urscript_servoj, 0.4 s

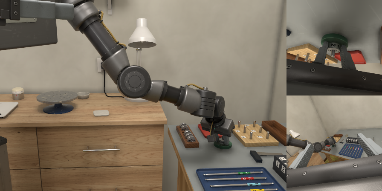R joints 35 53 -27 141 -35 -1 -92, 420 -109 515, 31 95 -7, 94 -31 -11, 110. L joints 32 7 42 51 49 -36 -5, 489 643 28, 6 57 -82, -99 11 0, 31. Torso joints 913. Camera 785 -427 513, -50 82 -28, 85 52 1
servoj([0.6115, 0.9312, -0.4722, 2.4616, -0.6128, -0.0224, -1.6064]) # right
rq_move(0) # right
servoj([0.5588, 0.1162, 0.7330, 0.8862, 0.8600, -0.6250, -0.0858]) # left
rq_move(183) # left
set_torso([0.913])

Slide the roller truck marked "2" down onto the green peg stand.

servoj([0.5592, 0.1158, 0.7317, 0.8899, 0.8628, -0.6270, -0.0886]) # left
rq_move(134) # left
